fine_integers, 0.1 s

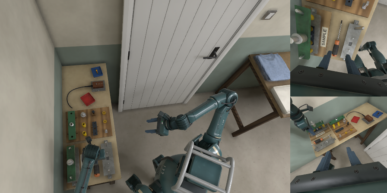R 345 -22 306, 50 48 -71, 70 -72 1, 50. L 393 296 162, 0 0 -100, -45 -89 0, 44. Base. Camera 183 316 1307, 28 -38 -88, -61 -78 15
34467,-2177,30622,-24777,-10103,-10149,4986,39277,29555,16168,30534,-7323,-20,4445,0,0,0

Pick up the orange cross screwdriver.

34469,-2126,30620,-24781,-10115,-10147,4985,39459,30501,11822,30518,-7321,11,4445,-5,2,0
